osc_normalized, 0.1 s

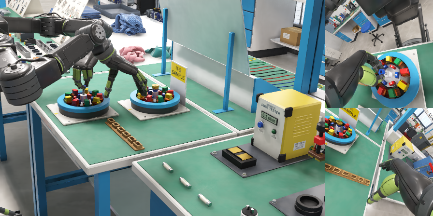R 382 -402 192, 1 1 -100, 99 -16 0, 96, tips 15 -12 123, 21 106 124, 4 106 125, -13 107 122, -28 104 102. L 375 -64 110, 1 -1 -100, 87 49 0, 13, tips 15 -31 124, 24 -60 125, 6 -57 125, -10 -43 56, -22 -41 51. Base. Camera -258 -1698 733, 48 79 -38, 86 -51 3

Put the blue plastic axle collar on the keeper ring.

[0.000, 0.000, 0.000, 0.000, 0.000, 0.000, -1.00, 0.000, 0.000, 0.000, 0.000, 0.000, 0.000, 0.000, 0.000, 0.000, 0.000, 0.000, 0.000, 0.000, 0.000, 0.000, 0.001, 0.000, -0.030, 0.000, 0.000, 0.000, 1.00, 0.000, 0.000, 0.000, 0.000, 0.000, 0.000, 0.000, 0.000, 0.000, 0.000, 0.000, 0.000, 0.000, 0.000, 0.000, 0.000, 0.000, 0.000]
